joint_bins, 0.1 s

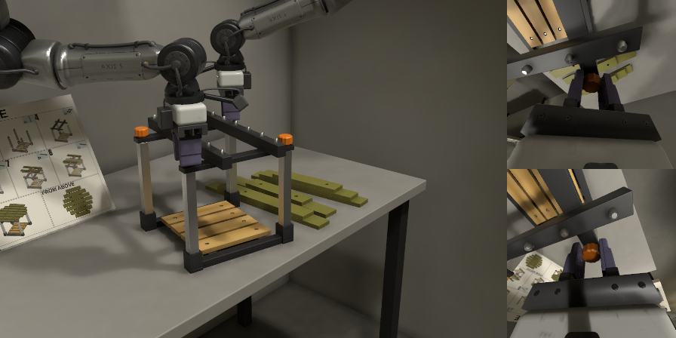R joints -20 -8 -55 99 -21 -93 151, 124 108 975, 0 0 -100, 99 -15 0, 26. L joints 18 58 -140 122 -27 -68 -165, -104 319 976, 0 0 -100, -92 38 0, 27. Torso joints 652. Base. Camera 1052 -291 1317, -81 47 -35, 50 86 -1

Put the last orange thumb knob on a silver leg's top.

128 128 128 128 128 128 128 113 128 128 128 128 128 128 128 100 128 128 128 128
